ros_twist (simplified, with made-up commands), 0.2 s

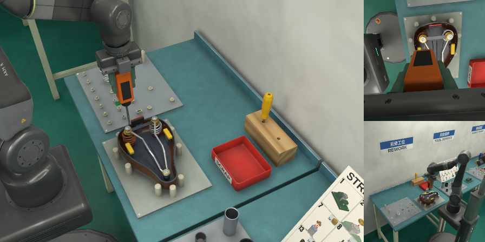R 368 80 297, 0 2 -100, 100 -1 0, 42. Base. Camera 145 -737 1002, 31 63 -72, 89 -45 -1

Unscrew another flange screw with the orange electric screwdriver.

twist: {linear: {x: 0.046, y: -0.186, z: 0.008}, angular: {x: 0.00, y: 0.00, z: 0.00}}
gripper: {position: 0.032}
cmd_vel: {linear: {x: 0.000, y: 0.000}, angular: {z: 0.00}}
